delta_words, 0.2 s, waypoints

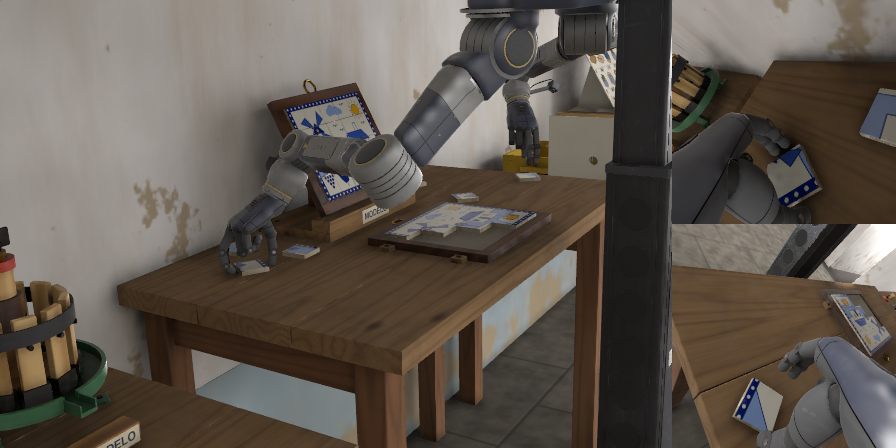R 480 462 2178, 0 100 -1, 1 -1 -100, 69, tips 15 5 125, 24 89 126, 6 89 125, -10 40 66, -21 39 59. L -191 508 1543, -1 100 0, 92 1 39, 68, tips 15 -5 124, 24 -88 126, 6 -88 125, -10 -40 66, -22 -39 59. Base. Camera 522, -1 27 96, 100 5 0

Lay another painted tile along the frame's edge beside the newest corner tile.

R left 1 open 1t500499500i500500500m501500500r500500500l500500500 L down 3 away 1 tipaway 0 open 1t500500500i500500500m500500501r500500499l500500500 B500500500
